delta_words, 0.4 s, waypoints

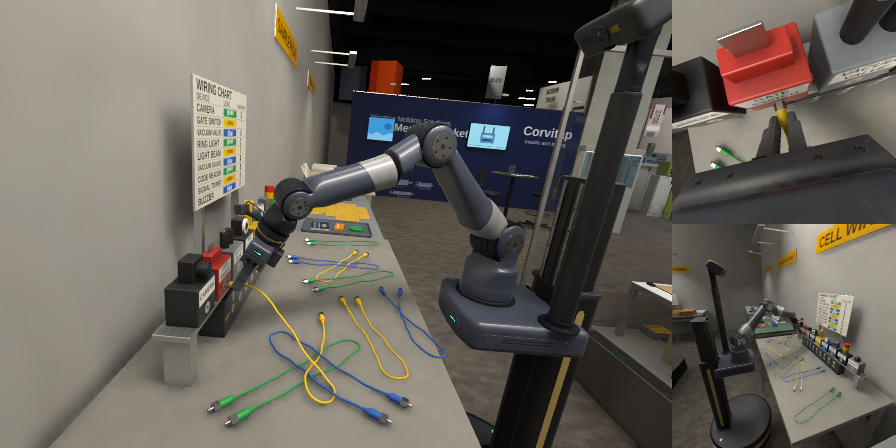R -182 330 673, -48 88 1, 1 -1 100, 12. Base. Camera 474, 2 26 97, 100 -9 0

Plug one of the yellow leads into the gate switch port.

R right 0 tipaway 0 open 12 B500500500
